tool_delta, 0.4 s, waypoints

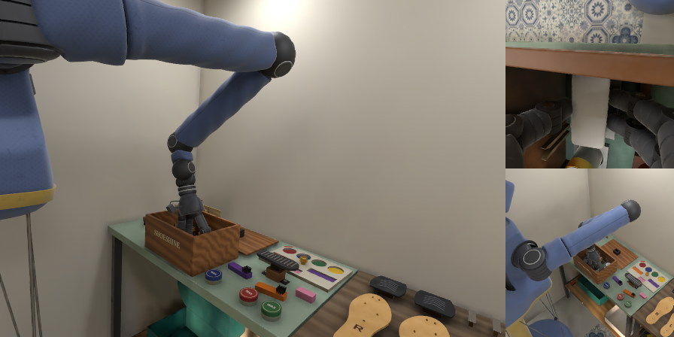R -156 369 835, 27 93 -23, -69 36 63, 37, tips 0 -30 177, 15 29 178, -15 30 178. Base. Camera 421, 1 11 99, 100 -7 0

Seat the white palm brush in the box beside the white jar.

R500500500500500500509t500495500i500505500m500505500 B500500500
